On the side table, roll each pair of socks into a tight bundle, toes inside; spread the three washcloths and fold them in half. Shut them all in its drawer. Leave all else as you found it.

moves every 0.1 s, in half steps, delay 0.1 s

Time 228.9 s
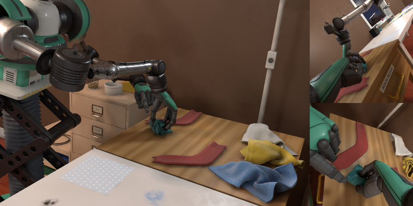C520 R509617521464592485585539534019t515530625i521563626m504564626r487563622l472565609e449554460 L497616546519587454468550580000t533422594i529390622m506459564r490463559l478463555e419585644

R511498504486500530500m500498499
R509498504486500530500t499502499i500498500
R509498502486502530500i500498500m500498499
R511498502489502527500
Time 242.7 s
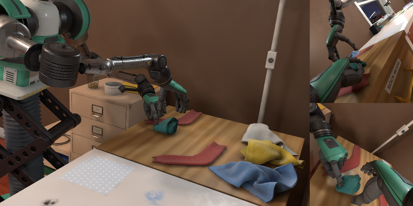C520 R519604521501600500574500567080t515499625i521594626m504594625r488594622l473594608e443550445 L506625540519587454467550580000t533422594i528390622m506459564r490463559l478463555e426592635

L500490500
L498490500
L498490500
L500492500
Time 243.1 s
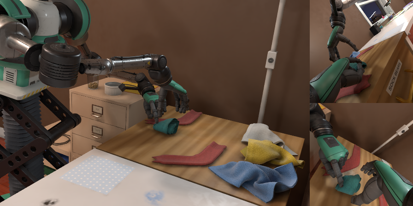C520 R519604522501600500574500567080t515499625i521594626m504594625r488594622l473594608e443550445 L506624540519587454467550580000t532422594i528390622m506459564r490463559l478463555e427591635

L500492500
L500490500
L500490500
L500490502
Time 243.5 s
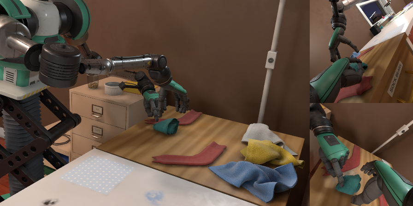C520 R519604522501600500574500567080t515499625i521594626m504594625r488594622l473594608e443550445 L506622540519587454467550580000t533422594i528390622m506459564r490463559l478463555e427591636

L500492502
L500492500
hold
hold
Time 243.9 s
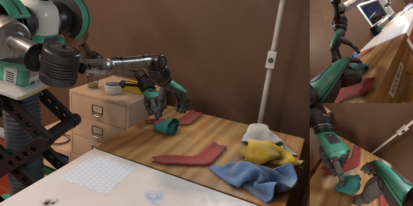C520 R519604522501600500574500567080t515499625i521594626m504594625r488594622l473594608e443550445 L506620541519587454467550580000t532422594i528390622m506459564r490463559l478463555e427590636

hold
L498486509
L497474517
L498470521
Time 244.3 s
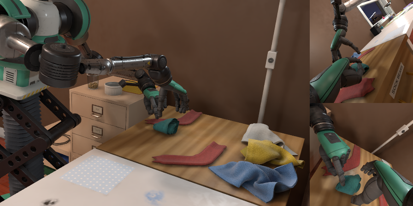C520 R519604522501600500574500567080t515499625i521594626m504594625r488594622l473594608e443550445 L506618542519587454467550580000t532422594i528390622m506459564r490463559l478463555e427589638

L501472524
L509474531505496503500
L516476539508492507500
L522476545509490506500
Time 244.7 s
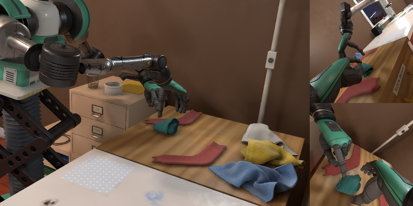C520 R519604522501600500574500567080t515499625i521594626m504594625r488594622l473594608e443550445 L507612548519588456465548581000t533422594i528390622m506459564r490463559l478463555e428585642

L524476546511490506500
L524476544511490506500
L522476545509490506500
L522476545509490504500
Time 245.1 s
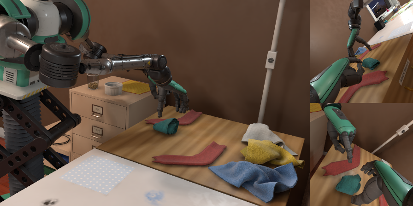C520 R519604522501600500574500567080t515499625i521594626m504594625r488594622l473594608e443550445 L512608556518591463458541581000t533422594i528390622m506459564r490463559l478463555e429580646

L522478545511490506500
L524478544511490506500
L524476546511490506500
L524476544509490506500
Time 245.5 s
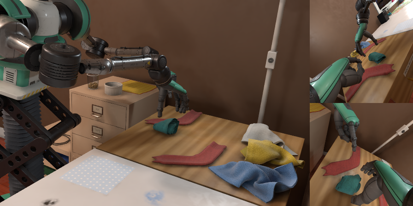C520 R519604522501600500574500567080t515499625i521594626m504594625r488594622l473594608e443550445 L517603568516595473449532580000t532422594i528390622m506459564r490463559l478463555e432573651

L521478543509490504500
L512486526507494503500
L504494509
hold
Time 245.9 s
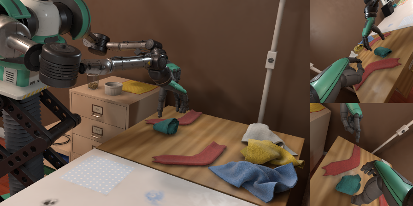C520 R519604522501600500574500567080t515499625i521594626m504594625r488594622l473594608e443550445 L520599575515596478444526579000t532422594i528390622m506459564r490463559l478463555e433570652

hold
Lt500500501
Lt500506508i499501500m500501504r500500501
Lt497530525i497502501m500499525r501504511l501502503
Lt491557531i494505503m499474553r499490545l502503525
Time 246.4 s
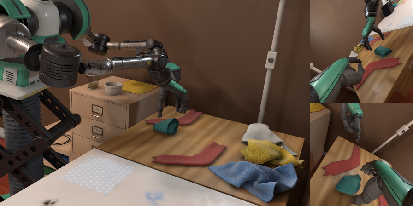C520 R519604522501600500574500567080t515499625i521594626m504594625r488594622l473594608e443550445 L521599575515597479444526579000t532431604i527391622m506461572r490464562l478463556e433570652

Lt485576520i494503502m498441554r498453561l498480549
Lt486561505r497435548l493440545
Lt491534497r499441517l492436523
Lt496514497m500483499l497455498
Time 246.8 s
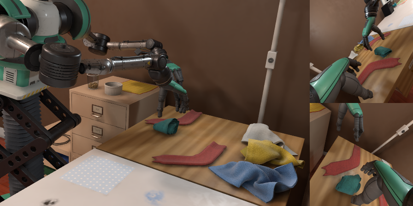C520 R519604522501600500574500567080t515499625i521594626m504594625r488594622l473594608e443550445 L521599575515597479444526579091t517506624i521396625m504405626r488406624l472414609e433570652

Lm500489499r500487498
Lt499503499r500495499l501492496
Lm500497500
hold
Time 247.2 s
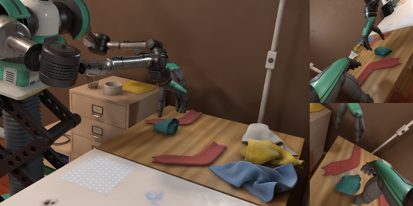C520 R519604522501600500574500567080t515499625i521594626m504594625r488594622l473594608e443550445 L521599575515597479444526579096t515511623i521396625m504394625r488393622l472397603e433570652

Lt500501500
hold
hold
hold
R509504474500506500500r500501500 L500502488502508500500t500495501i500505500m500506500r500506500l500504502
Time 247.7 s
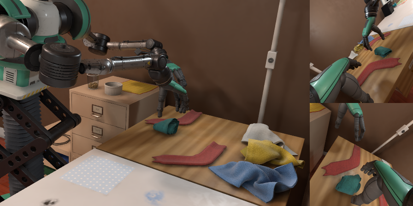C520 R519604522501600500574500567080t515499625i521594626m504594625r488594622l473594608e443550445 L521599575515597479444526579096t515512623i521396625m504394625r488393622l472396602e433570652

R519508445500512500500t500499500m500501500l499503499 L499504476504516499500t500489501i500511500m500512500r500511500l500508504
R525510433500514500500 L498504470504520499500t500488501m500512500r500511500
R525508433500514500500i500501500r500501500 L498504470504520501500t500487500i500506498m500512500r500511500l500505503
R525508435500514500500 L498504470504518501500t500487500i500507499m500512500r500512500l500506503
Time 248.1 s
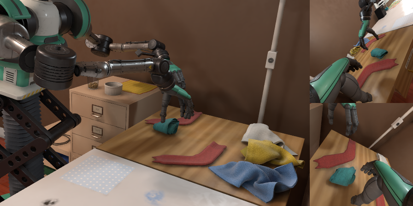C520 R523606511500600500580500561081t515498624i521595626m504595625r488595622l472596607e440550442 L520600570513597480454524585079t515501624i521408626m504406625r488404622l472403606e437571650

R525508435500514500500m500501500 L498504472504518499500t500487500i500512500m500512500r500511500l500507503
R524508438500514500500 L498504472504518499500t500487500i500514500m500512500r500512500l500511502
R523508436500516500500t500499500i500501500r500501500l500501500e491494488 L498504472504518501500t500489500i500513500m500512500r500512500l500512501
R523510436500514500500 L498504470504520501500t500490500i500512500m500512500r500512500l500511500
